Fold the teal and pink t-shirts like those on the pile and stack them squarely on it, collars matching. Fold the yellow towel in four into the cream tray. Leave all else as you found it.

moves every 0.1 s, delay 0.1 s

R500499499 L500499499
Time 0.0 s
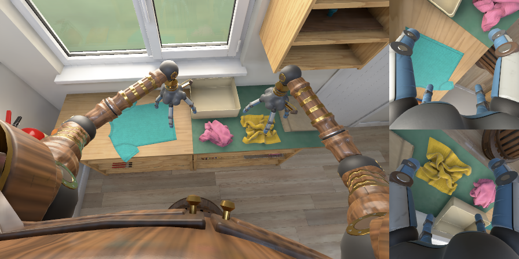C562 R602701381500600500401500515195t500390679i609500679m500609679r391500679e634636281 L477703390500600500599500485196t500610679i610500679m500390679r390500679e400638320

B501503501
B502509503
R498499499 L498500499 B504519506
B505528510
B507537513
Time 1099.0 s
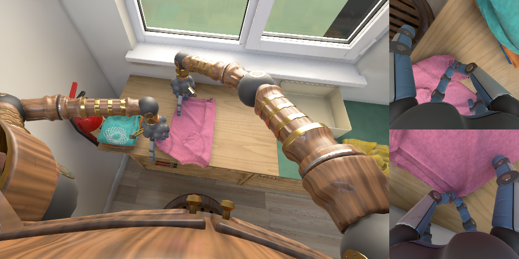C562 R487710415493600501402493516000t500492678i616500677m500511681r376500674e554602337 L458707347496600501401495516000t500508681i618500676m500489679r376500674e367603318

R506490496501500507500r502500500e524498502 L517477495501500506500
R506490497501500507500r502500501 L518479495501500507500
R507492497501500507500r503500501 L518481495501500506500
R505495498r504500502 L512489496500501504500
R503498498500500502500r503500501
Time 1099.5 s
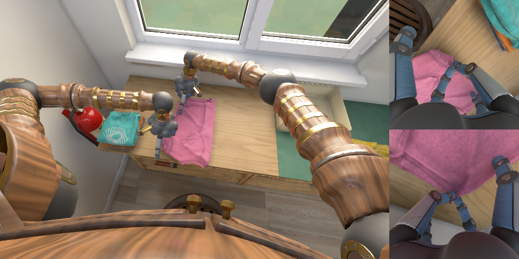C562 R489706414480598504403480515000t500492678i616500677m500511681r380500676e570602338 L466695345484599503402484515000t500508681i616500677m500489679r371500671e377602330

Rr503500501 L500500499500500500500
R500499499
hold
hold
hold
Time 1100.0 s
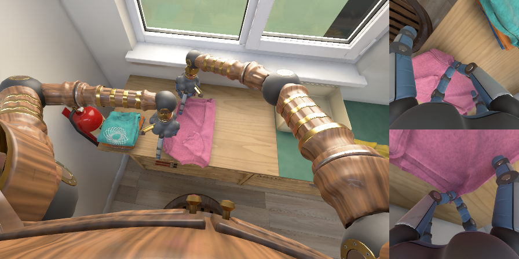C562 R489706414478598503404478515000t500492678i616500677m500511681r385500677e571602338 L467695345483599503403483516000t500508681i616500677m500489679r371500671e379601331

hold
hold
hold
hold
R504496498500500503500 L510493497501500503500
R508494497501500506500 L520486495501500506500
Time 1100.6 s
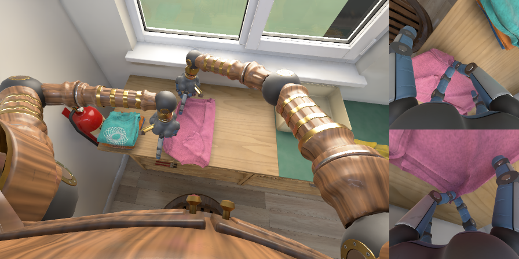C562 R490705414477597503404477515000t500492678i616500677m500511681r385500677e573603337 L468694344482598504403481516000t500508681i616500677m500490679r371500671e381602333

R510493497501500507500 L526485494501500507500
R510494496501500507500 L527488494501500507500
R509496496501500507500 L526491495501500506500e538500523
R508497497501500507500 L525494494501500506500e541492526
R508497497501500508500 L525496494501500506500e545485528
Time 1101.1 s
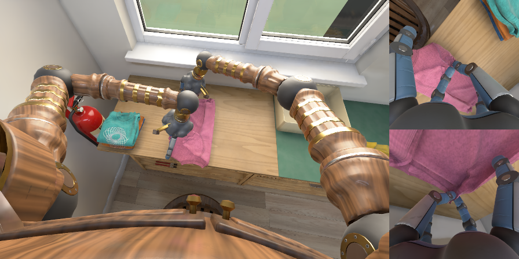C562 R493703413466594505407465515000t500492678i616500677m500511681r385500677e583605335 L480688342471596505406471515000t500508681i616500677m500490679r371500671e396603343

R509497497501500508500 L526498495501500506500e548483526
R510499497501500507500 L526501495501500506500m500538471e549483523
R509499497501500507500 L525504495501500506500e550485519
R509501496501500507500 L524507495501500506500e549487515
R508502497502500507500 L523509496501500506500e546496509
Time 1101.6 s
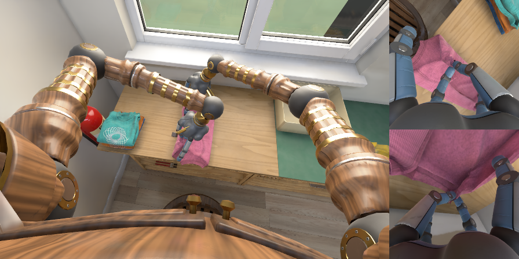C562 R497702412453588507413453514000t500492678i616500677m500511681r385500677e594611330 L493689340460591507410459514000t500508681i616500677m500490679r371500671e422594356

R507502497502500507500 L521512496501500506500e540507503
R506503497501500507500 L519514496501500506500
R506504498501500507500 L518516497501500506500
R506506497501500507500 L516518497501500505500
R505505498501501507500 L514519497501500505500
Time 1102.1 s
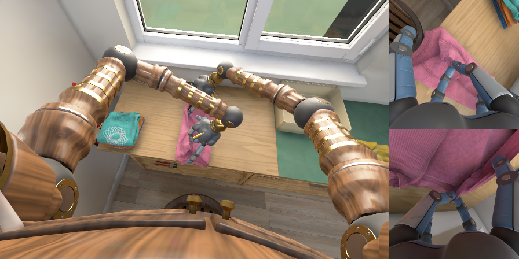C562 R500704411442581509420441513000t500493678i616500677m500511681r385500677e600618324 L504697339449585508416448513000t500508681i616500677m500490679r371500671e445597358

R504505498501501507500 L512519498501501506500
R503504499501500506500 L508516498501501505500
R501503498501500504500e497506498 L505511499
R500502498 L502505500501500501500
hold
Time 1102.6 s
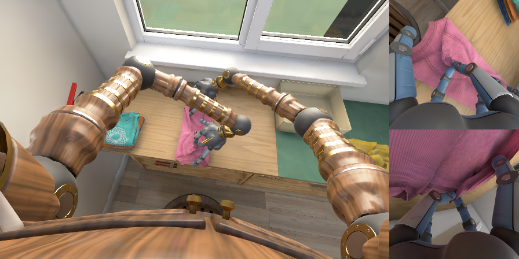C562 R502707411434574511427433512000t500493678i616500677m500511681r385500677e602624319 L508705338441580509421441513000t500508681i616500677m500490679r371500671e458604355

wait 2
L499500499
hold
R499499499 L499500499
hold
R499500499
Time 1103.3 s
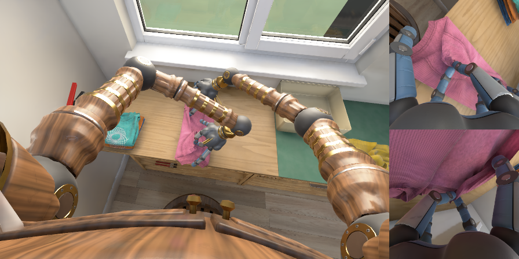C562 R502707411434575511426433512000t500493678i616500677m500511681r385500677e602624319 L508705338441580510421441513000t500508680i616500677m500490679r371500671e458604355

hold
R499499499
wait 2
R502499499
R505499499 L501500499
R507498499 L502500499
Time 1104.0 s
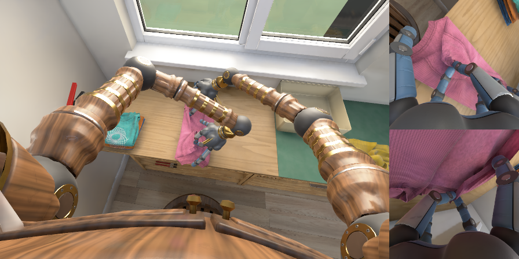C562 R502707411434575511426433512000t500493678i616500677m500511681r385500677e602624318 L508705338441580510421441513000t500508680i616500677m500490679r371500671e459604355

R507498499 L502499499
R506499499 L502499499
R505499498
L500500499
hold
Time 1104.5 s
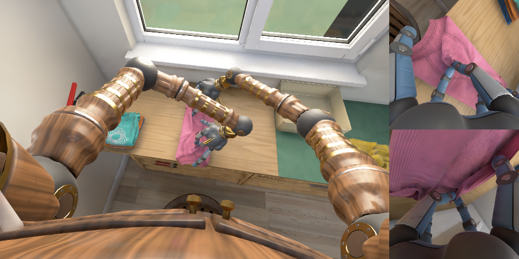C562 R506707411434574511427433512000t500493678i616500677m500511681r385500677e604625318 L509705338441580510421441513000t500508680i616500677m500490679r371500671e459605355

hold
hold
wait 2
L499498499
hold
hold
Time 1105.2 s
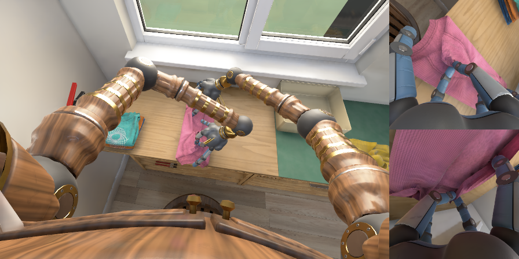C562 R506707411434575511426433512000t500493678i616500677m500511681r385500677e604625318 L509705338441580510421441513000t500508681i616500677m500490679r371500671e459605355

hold
Rt500524483m500459468r499500499 L499499499t500471480m500537472
R499498499t500514489i509500496m500472478r490500495 Lt500482487i509500495m500525482r495500496
R498497499t500495497i520500489m500497492r483500491 L498498499t500504497i522500487m500502494
Rt500484501i522500486m500514498r477500486 L497498500t500515500i522500486m500487500r486500489e500495502
R498498499t500482503i520500486m500515499 Lt500519501i516500489m500484501e502492503
R497498499t500486503i513500490m500515502r486500490 L499498499t500513500i512500491m500485503r488500491e504489504
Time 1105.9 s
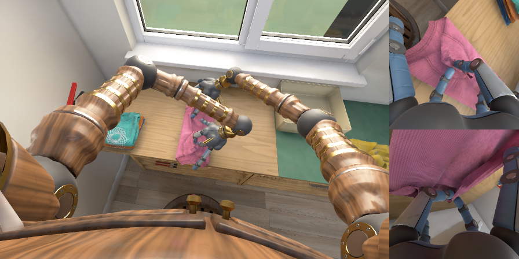C562 R505706411434575511426433512021t500479678i639500663m500520678r362500664e604624318 L509705339441580510421441513021t500522680i638500664m500481677r363500665e460603355

R497498499t500496501m500506501r492500493 L498498499t500504499m500494501e504489504
R498498499m500501501 Lt500499499r495500496e503490503
R498497499r498500498 L498498499r496500496
hold
R498498499 L498499499r497500497
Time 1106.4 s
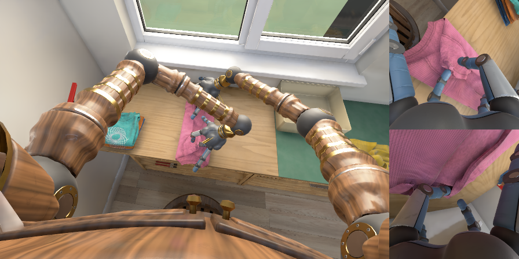C562 R504706412434575511426433512031t500474679i646500658m500525679r354500657e604624318 L508704339441580510421441513031t500525679i646500658m500475678r358500661e461599357

Lr497500497
L499499499
hold
Lr497500497
hold
L499499499500500499500r497500497
R500499499499500497500 L500500499500500497500r497500497
R500500498499500493500 L500500499499500495500r497500497
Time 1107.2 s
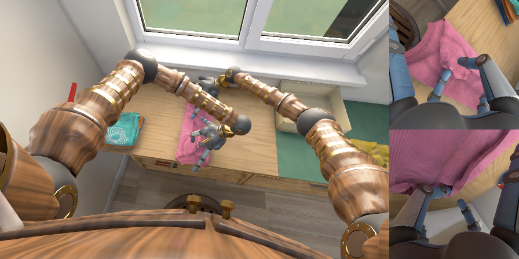C562 R504705412434574511427433512031t500474679i646500658m500525679r354500657e604624318 L508704339442581510420441513031t500525679i646500658m500475678r360500663e460599357

R500500498499500490500 L501500499499500493500r493500494
R501500499498500488500e490479518 L502500499499500491500
R502501499497499485500 L502501499498500490500r493500493
R502501499497499484500 L503501499498500488500r497500497
R502501499498500483500 L503501498498500487500r498500498e473498501
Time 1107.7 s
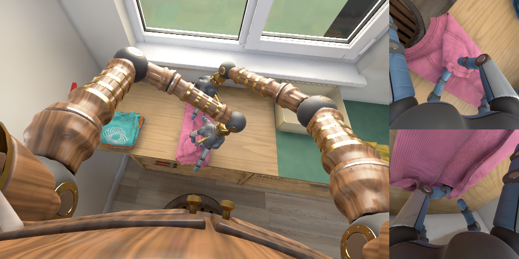C562 R506707411453588507413452514031t500474679i646500658m500525679r354500657e599613327 L510705338456589507412455514031t500525679i646500658m500475678r356500659e448598358

R502500498498500483500 L504502498498500487500r497500497
R502501498497500483500 L504502498498500487500r496500496
R502502499497500483500 L505502498497500486500
R502502498498500483500 L506502498497500485500
R503501498498500483500e463486512 L507502498498500485500r497500497
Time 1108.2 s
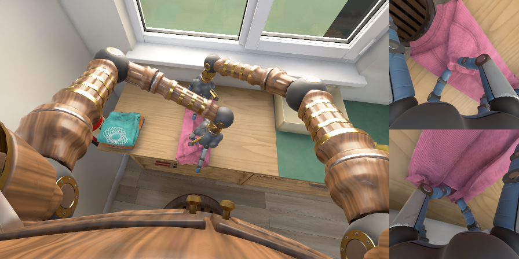C562 R509709411482598503403482516031t500474679i646500658m500525679r354500657e585603336 L514707338480598503403479516031t500525679i646500658m500475678r357500660e432599356

R505501498498500486500 L508501498498500487500
R506500498498500490500 L509501498499500490500
R507500498499500493500 L510501497499500492500
R507500498499500494500 L510501497499500493500r497500497e492504496
R506500497499500495500 L508501498499500495500e494503497
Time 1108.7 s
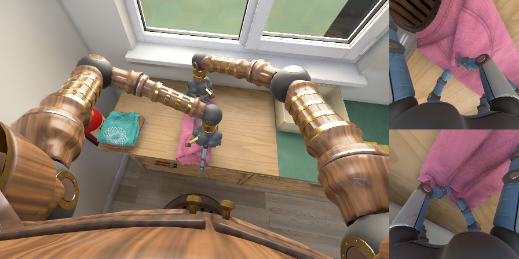C562 R512709410502600500401502516031t500475679i646500658m500525679r354500657e576599338 L519707337499600501401499516031t500525679i646500658m500475678r358500661e424602354

R504499498500500497500 L506501498499500496500e496503498
R503499498500500498500 Lr497500497
hold
L501499499r497500497
Lr497500497
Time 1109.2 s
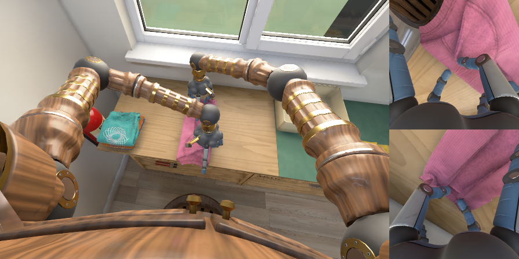C562 R514709410507600499402507516031t500475679i646500658m500525679r354500657e573599339 L522708336505600499401505516031t500525679i646500658m500475678r361500664e421603353

Lr497500497
Lr497500497
R501500498 L501500499
R502500498
Rm500499500 L501500498
Lr494500495
hold
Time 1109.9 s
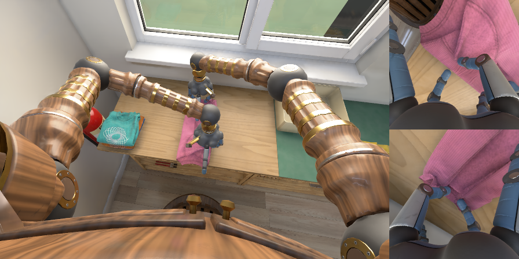C562 R514710410507600499402507516030t500475679i646500658m500525679r354500657e574599339 L522708336505600499401505516031t500525679i646500658m500475678r363500665e422603353

L501499499
R501495498500500501500m501500500 L501495498r495500496
R502488498501500502500 L500489495501500502500r495500496
R503483498501500504500 L500484492501500503500r495500496
R504481497501500505500m500501500e518492500 L500480490501500504500r496500496
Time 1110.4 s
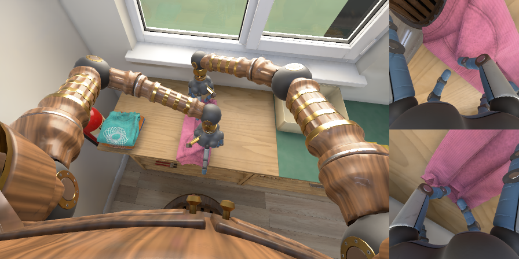C562 R515706409504600500401504516030t500475679i646500658m501524679r354500657e579597339 L522704335503600500401503516031t500525679i646500658m500475678r356500660e423601354

R506484496500500504500 L495480489
R508490496 L487483489500500502500r497500497
R509495496500500501500 L477487491r495500496
R512496496 L468489493
R513497495 L463490496r498500498e464487493
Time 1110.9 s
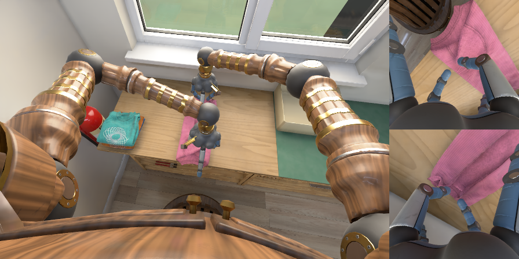C562 R518701408500600500401500516031t500475679i646500658m501525679r354500657e586595338 L514696330500600501401499516031t500525679i646500658m500475678r355500658e419598354

R514497494 L463491499e463483493
R515495494500499500500 L465493501500501500500e465482492
R517494494500498500500 L467493503500503501500
R517494493499497500500 L468494504499504501500
R518494492499497500500e513496497 L469494505499504501500
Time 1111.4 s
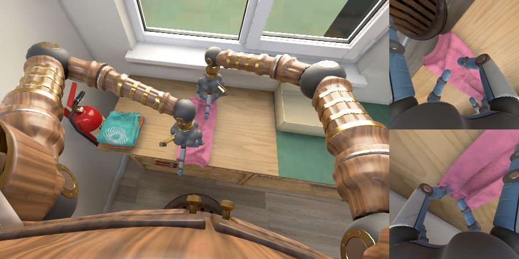C562 R527699406500600500401500514031t500475679i646500658m501525679r354500657e596593337 L494691331500600501402500519031t500525679i646500658m500475678r354500657e399589350

R518492491500497500500e516493497 L468495504500503500500
R518491491e516495496 L468495504500503500500
R519491489500497500500e518496494 L468495505500505501500
R520490488500495500500e519495494 L469495506500507501500
R520490487499495500500e519495493 L471496508500508500500
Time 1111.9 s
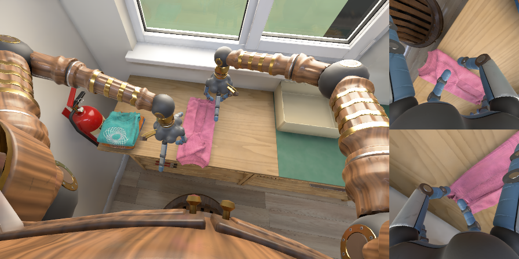C562 R536695401500600501400500508031t500475679i646500658m501525679r354500657e607590334 L476689334500600500404500528031t500525679i646500658m500475678r354500657e383578342

R519490487499495500500e518495493 L474496510500508500500
R516491488500495500500e515495494 L479497510500507501500
R513493489500496500500e512496495 L484498508500506501500
R509494492499497500500 L490499505500504500500
L497499502
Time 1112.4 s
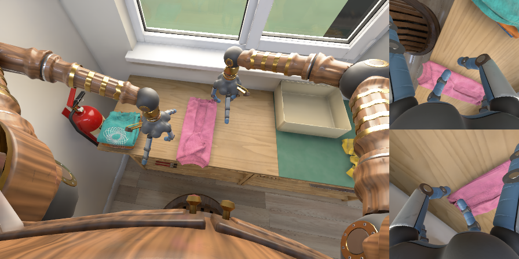C562 R545690395500600501400500499031t500475679i646500658m501525679r354500657e618586329 L463688340500600500409500540031t500525679i646500658m500475678r354500657e373567336

hold
R500500499
hold
Lt500504502i498500501m500496502r502500502
Lt500524507i490500508m500476507r510500508
R501499499 Lt500547508i478500515m500446508r523500516
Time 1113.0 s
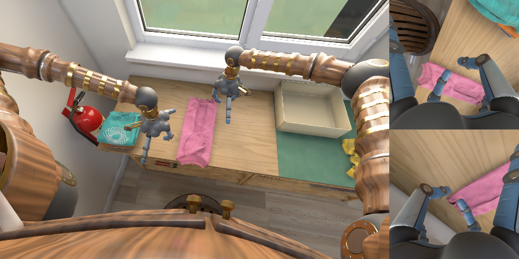C562 R545690395500600500400500498031t500475679i646500658m501525679r354500657e619586329 L463688340500600500409500541037t500528680i644500659m500472680r355500658e372567336

Lt500567500i471500517m500431500r530500517
Lt500553495i474500513m500441493r526500513
Lt500535492
Lt500517495
Lm500495498r502500501
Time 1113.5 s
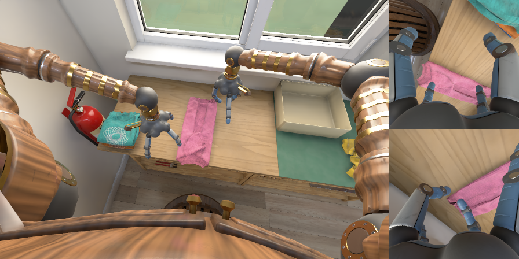C562 R545690395500600500400500498031t500475679i646500658m501525679r354500657e619586329 L463688340500600500409500541193t500606680i611500678m500394680r389500678e372567336

hold
Lt500500499
Rt500488504i495500503m499512504r505500504 Lt500498500
Rt500462508i484500511m499540508r516500512
Rt500441505i473500516m500566504r528500518
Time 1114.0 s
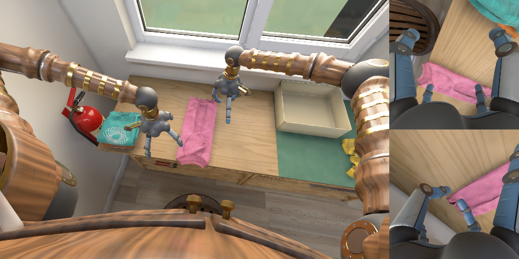C562 R545690395500600500400500498037t500471680i644500660m500528680r355500658e619586329 L463688340500600500409500541196t500610679i610500679m500391679r390500679e372567336

Rt500439498i479500512m500568496r529500517
Rt500456492i483500507m500547492r521500510
Rt500474492i491500503
hold
hold
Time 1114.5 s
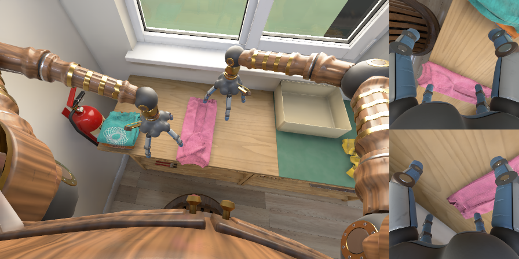C562 R545690395500600500400500498195t500391679i611500679m500608680r390500679e619586329 L463688340500600500409500541196t500610679i610500679m500391679r390500679e372567336

Rt500499500
R501497499t500502500 L500497499
R501491499e498493501 L500491499e502491502
R501482498t500501500e498485501 L501482498e502484502
R500475498e499481500 L501476498e502479502
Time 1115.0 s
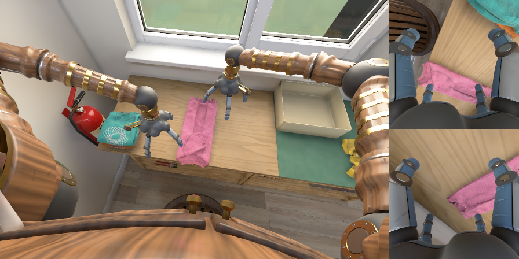C562 R545689395500600500400500498195t500391678i610500679m500609679r390500679e620584329 L463687340500600500409500541196t500610679i610500679m500391679r390500679e372564335

R500477498e498482501 L501477498e502480502
R501483499e497485501 L500482499e502484502
R501484499e497486501 L500484499e502485502
R501483499e498485501 L500484499e502485501
R501485499e498486501 L501485499e503486501
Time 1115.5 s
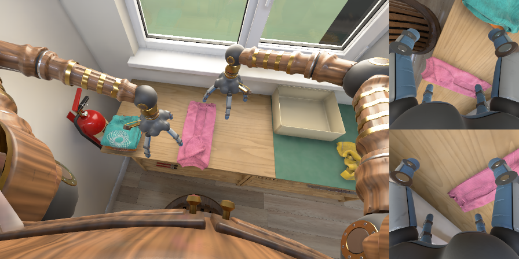C562 R545688395500600500400500498195t500390679i610500679m500609679r390500679e620584329 L463686340500600500409500541196t500610679i610500679m500391679r390500679e372564335

R501488499e497489500 L501488499e502489502
Re496493500 Le503494502
hold
hold
hold
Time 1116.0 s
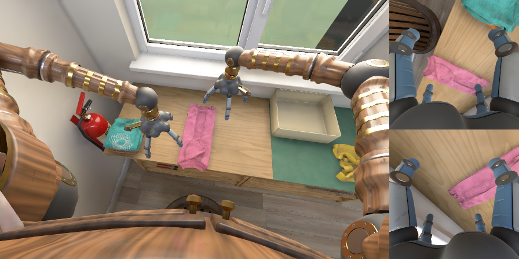C562 R545690395500600500400500498195t500390679i610500679m500609679r390500679e619586329 L463688340500600500409500541196t500610679i610500679m500391679r390500679e373567336

hold
R503498496t500504500i496500500m500497499r504500500 Lt500497500i496500500m500503500r503500500
R505498493t500510500i491500500m500491499r509500500 L501499497t500491500i491500500m500509500r509500500
R505499491t500512500i489500500m500489500r512500500 Lt500488500i488500500m500511500r511500500
R505500489500499501500t500510500i489500500m500488500r512500500 L501499497500501500500t500490500i488500500m500511500r511500500
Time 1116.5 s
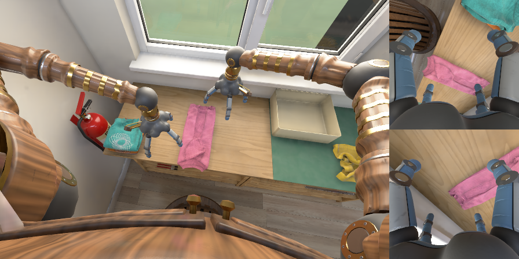C562 R546690393500600500400500498185t500398679i603500679m500602679r398500679e621586328 L463688340500600500409500541186t500603679i602500679m500398679r397500679e372567335

R505500488t500507500i489500500m500488500r511500500 L500499497t500493500i489500500m500511500r511500500
R504499487500499500500t500505500i489500500m500489500r511500500 L500499497500501500500t500495500i489500500m500511500r511500500
R504499486501498500500t500505500i489500500m500488500r512500500 L501499496500502500500t500495500i488500500m500511500r511500500
R504499485500498500500t500506500i489500500m500488500r512500500 L501499496500502500500t500494500i488500500m500511500r511500500
R503500483500498500500t500508500i489500500m500488500r512500500e507497496 L501500496500502500500t500492500i488500500m500511500r511500500
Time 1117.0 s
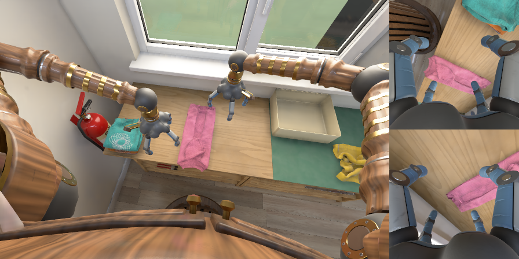C562 R548690388500600501400500496158t500409679i587500679m500586679r414500679e626586325 L463688339500600500410500543159t500592679i586500679m500413679r413500679e372566335

R503500483500498500500t500509500i489500500m500488500r512500500 L501500496501502500500t500492500i488500500m500511500r511500500
R502500483500497501500t500509500i489500500m500488500r512500500 L501500496501502500500t500491500i488500500m500511500r511500500
R502500482500497501500t500509500i489500500m500488500r512500500 L501500496500502500500t500491500i488500500m500511500r511500500
R502501481500497500500t500509500i488500500m500488500r512500500 L502501496500503499500t500491500i488500500m500512500r512500500
R501501481500497500500t500509500i488500500m500488500r512500500 L503501495500503499500t500491500i488500500m500512500r512500500
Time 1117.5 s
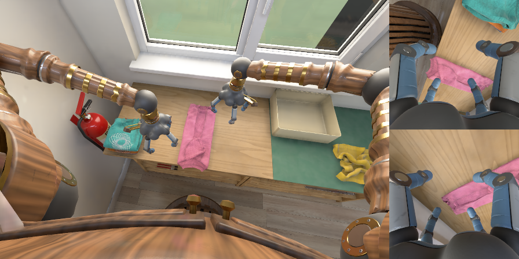C562 R549691378499600501400499491122t500424679i568500679m500565679r435500679e632585321 L463688337501600501412500547125t500577679i565500679m500432679r432500679e372567336

R500501481500497501500t500511500i488500500m500488500r512500500 L503501495500503500500t500490500i488500500m500512500r512500500
R500501481500497501500t500512500i487500500m500488500r512500500 L502501495500503500500t500488500i488500500m500513500r513500500
R500502480500496500500t500512500i487500500m500488500r512500500e504499497 L503502495500503499500t500488500i488500500m500513500r513500500
R500502480500496500500t500512500i487500500m500488500r512500500 L503503495500503499500t500488500i488500500m500513500r513500500
R499502480500496501500t500512500i487500500m500487500r513500500 L503503495500503500500t500487500i487500500m500513500r513500500
